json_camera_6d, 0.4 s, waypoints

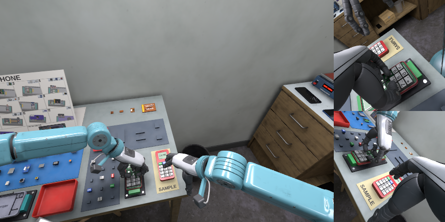R 34 225 548, -17 74 65, -63 -59 51, 96, tips 15 -12 123, 21 106 124, 4 106 125. L -124 244 608, -11 84 53, -97 2 -23, 7, tips 18 -31 107, 18 -63 108, 6 -43 72. Base. Camera 1454, 0 -71 -71
{"right": {"position": [0.034, 0.225, 0.548], "rotation": [-0.758, 0.323, -0.567, -0.631, -0.587, 0.508], "gripper": 0.096, "thumb": [0.015, -0.012, 0.123], "index": [0.021, 0.106, 0.124], "middle": [0.004, 0.106, 0.125]}, "left": {"position": [-0.124, 0.244, 0.608], "rotation": [0.206, 0.537, -0.818, -0.973, 0.022, -0.230], "gripper": 0.007, "thumb": [0.018, -0.031, 0.107], "index": [0.018, -0.063, 0.108], "middle": [0.006, -0.043, 0.072]}, "base": [0.000, 0.000, 0.000]}

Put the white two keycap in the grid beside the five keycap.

{"right": {"position": [0.034, 0.225, 0.548], "rotation": [-0.758, 0.323, -0.567, -0.631, -0.586, 0.508], "gripper": 0.096, "thumb": [0.015, -0.012, 0.123], "index": [0.021, 0.106, 0.124], "middle": [0.004, 0.106, 0.125]}, "left": {"position": [-0.153, 0.213, 0.612], "rotation": [0.193, 0.582, -0.790, -0.978, 0.052, -0.201], "gripper": 0.006, "thumb": [0.018, -0.031, 0.106], "index": [0.017, -0.062, 0.108], "middle": [0.006, -0.043, 0.074]}, "base": [0.000, 0.000, 0.000]}
